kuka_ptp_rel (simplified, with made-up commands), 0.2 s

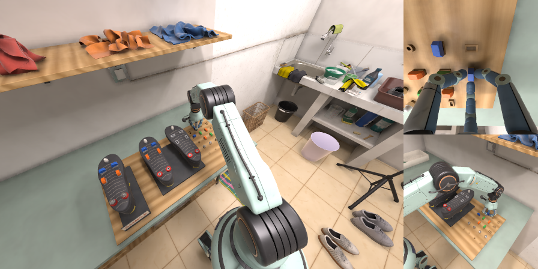R joints 19 56 61 3 57 10, 599 -212 33, -1 0 -100, 87 -50 -1, 19, tips 0 -17 147, 15 8 147, -16 9 147. Torso joints 285. Base. Camera 35 163 714, 53 -40 -75, -60 -80 0

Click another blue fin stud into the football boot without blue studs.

PTP_REL {A1 -0.04, A2 0.39, A3 -0.25, A4 -0.01, A5 -0.12, A6 0.04}
GRIP(12.1)
SET_thumb({thumb_x 0.0, thumb_y 1.4, thumb_z 0.1})
SET_index({index_x -2.1, index_y -0.8, index_z -1.1})
SET_middle({middle_x 0.9, middle_y -0.8, middle_z -1.0})
